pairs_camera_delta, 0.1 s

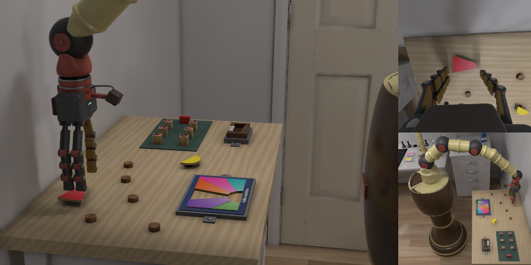R -237 84 1239, 2 95 32, 18 -32 93, 83. Base. Camera 533, -1 -95 -32

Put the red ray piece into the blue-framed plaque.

position x=-16 y=+7 z=+5 rotation rx=+0.0 ry=+4.9 rz=+2.6 | base forward=+0 left=+0 turn_left=+0.0
